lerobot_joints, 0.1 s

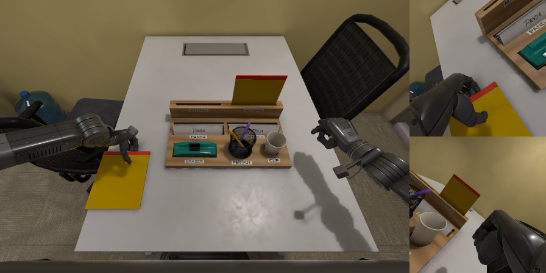R joints -20 64 -3 109 19 -5 40, 450 -374 131, 55 15 -82, 79 21 58, 0, tips 21 44 81, 17 48 124, 6 43 75, -10 40 67, -22 38 60. L joints 64 59 -95 100 54 -49 56, 426 273 24, -28 -9 -95, -96 2 28, 50, tips 15 -14 124, 21 -79 125, 5 -79 125, -12 -79 121, -28 -82 109. Torso joints 327. Base. Head 0 54. Camera 72 -1 657, 57 0 -82, 0 -100 0
{"right_j1.pos": -19.9, "right_j2.pos": 63.6, "right_j3.pos": -2.5, "right_j4.pos": 109.0, "right_j5.pos": 18.7, "right_j6.pos": -5.3, "right_j7.pos": 40.0, "right_grip.pos": 0, "right_thumb_x.pos": 21.4, "right_thumb_y.pos": 44.2, "right_thumb_z.pos": 80.5, "right_index_x.pos": 17.2, "right_index_y.pos": 47.6, "right_index_z.pos": 124.5, "right_middle_x.pos": 5.9, "right_middle_y.pos": 43.2, "right_middle_z.pos": 74.5, "right_ring_x.pos": -10.3, "right_ring_y.pos": 40.4, "right_ring_z.pos": 66.6, "right_little_x.pos": -22.1, "right_little_y.pos": 38.4, "right_little_z.pos": 60.2, "left_j1.pos": 63.6, "left_j2.pos": 58.8, "left_j3.pos": -94.6, "left_j4.pos": 100.2, "left_j5.pos": 54.3, "left_j6.pos": -48.7, "left_j7.pos": 56.1, "left_grip.pos": 52, "left_thumb_x.pos": 14.6, "left_thumb_y.pos": -14.4, "left_thumb_z.pos": 124.0, "left_index_x.pos": 21.1, "left_index_y.pos": -79.1, "left_index_z.pos": 125.3, "left_middle_x.pos": 4.7, "left_middle_y.pos": -79.4, "left_middle_z.pos": 124.9, "left_ring_x.pos": -12.2, "left_ring_y.pos": -79.4, "left_ring_z.pos": 121.2, "left_little_x.pos": -27.6, "left_little_y.pos": -81.7, "left_little_z.pos": 109.2, "t1.pos": 327.1, "forward.pos": 0.0, "left.pos": 0.0, "turn_left.pos": 0.0, "pan.pos": -0.1, "tilt.pos": 54.4}

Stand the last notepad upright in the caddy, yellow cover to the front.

{"right_j1.pos": -19.9, "right_j2.pos": 63.6, "right_j3.pos": -2.5, "right_j4.pos": 109.0, "right_j5.pos": 18.6, "right_j6.pos": -5.4, "right_j7.pos": 40.0, "right_grip.pos": 0, "right_thumb_x.pos": 21.5, "right_thumb_y.pos": 44.4, "right_thumb_z.pos": 80.8, "right_index_x.pos": 16.9, "right_index_y.pos": 47.6, "right_index_z.pos": 124.7, "right_middle_x.pos": 5.8, "right_middle_y.pos": 43.2, "right_middle_z.pos": 74.5, "right_ring_x.pos": -10.3, "right_ring_y.pos": 40.3, "right_ring_z.pos": 66.8, "right_little_x.pos": -22.3, "right_little_y.pos": 38.4, "right_little_z.pos": 60.3, "left_j1.pos": 60.9, "left_j2.pos": 64.6, "left_j3.pos": -94.7, "left_j4.pos": 107.8, "left_j5.pos": 50.1, "left_j6.pos": -48.4, "left_j7.pos": 59.5, "left_grip.pos": 51, "left_thumb_x.pos": 14.7, "left_thumb_y.pos": -14.5, "left_thumb_z.pos": 124.0, "left_index_x.pos": 21.1, "left_index_y.pos": -79.4, "left_index_z.pos": 125.2, "left_middle_x.pos": 4.7, "left_middle_y.pos": -79.2, "left_middle_z.pos": 125.1, "left_ring_x.pos": -12.2, "left_ring_y.pos": -79.5, "left_ring_z.pos": 121.2, "left_little_x.pos": -27.7, "left_little_y.pos": -81.3, "left_little_z.pos": 109.1, "t1.pos": 327.0, "forward.pos": -0.1, "left.pos": 0.0, "turn_left.pos": 0.0, "pan.pos": -0.1, "tilt.pos": 54.4}
